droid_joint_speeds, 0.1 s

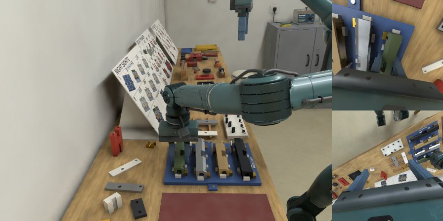R joints 130 33 -100 99 -55 97 -115, 399 -119 342, 0 0 -100, 0 100 0, 110. L joints 87 34 -103 77 -89 76 148, 540 202 24, -1 1 -100, 97 24 0, 29. Torso joints 416. Base. Camera 323 895 510, 31 -86 -41, -95 -32 -6

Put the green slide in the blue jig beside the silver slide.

[0.00, -0.01, 0.00, -0.01, 0.00, 0.00, 0.00, 0.00, 0.08, 0.01, 0.01, 0.07, 0.02, 0.11, 0.00, 0.99, 0.000, 0.000, 0.000, 0.00]
